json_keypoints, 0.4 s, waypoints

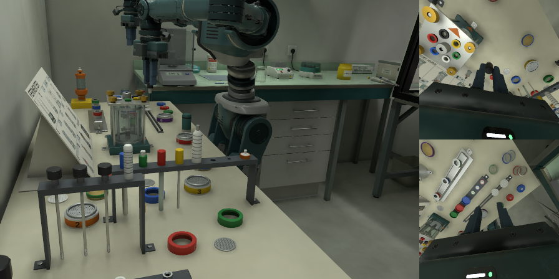R 359 -418 329, 0 0 -100, -53 -85 0, 34. L 379 206 258, 1 1 -100, -50 87 1, 17. Base. Camera 569 1323 449, -32 -89 -32, -95 32 5
{"right": {"points": [359.5, -418.0, 449.1, 373.6, -394.8, 329.2, 344.7, -440.7, 329.1]}, "left": {"points": [377.6, 204.2, 378.3, 369.4, 221.7, 258.4, 388.0, 189.3, 258.2]}, "base": [0.0, 0.0, 0.000]}

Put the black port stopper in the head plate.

{"right": {"points": [359.4, -418.1, 449.4, 373.5, -394.7, 329.4, 344.6, -440.6, 329.4]}, "left": {"points": [403.3, 96.1, 393.6, 399.6, 105.5, 273.6, 409.6, 88.1, 273.6]}, "base": [0.1, 0.0, 0.000]}
